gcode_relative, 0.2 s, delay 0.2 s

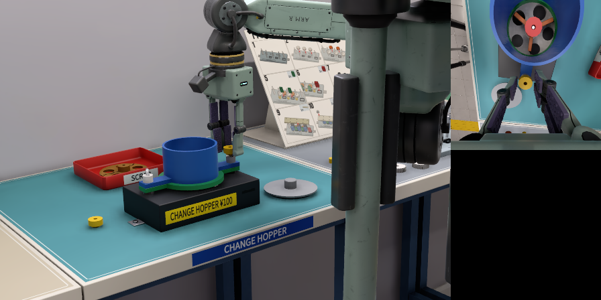R 575 151 107, 0 0 -100, 92 40 0, 32. Base. Camera -683 594 479, 91 -31 -28, -34 -94 -3

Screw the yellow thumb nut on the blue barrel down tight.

G91 G1 X0.0 Y0.0 Z0.0 A0.0 B0.0 C25.7 S31.7
